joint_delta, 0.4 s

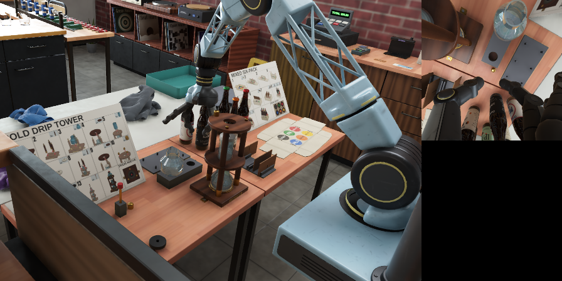R joints -7 45 -28 93 29 53 -57, 758 -123 165, -4 8 -100, 91 42 0, 32, tips 0 -29 176, 30 125 157, 0 26 178, -30 125 157. Torso joints 505. Base. Camera -95 791 772, 58 -67 -46, -72 -69 10

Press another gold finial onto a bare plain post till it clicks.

R522574513487579453577501t500499500i500500500m500500500r500500500 B500500500
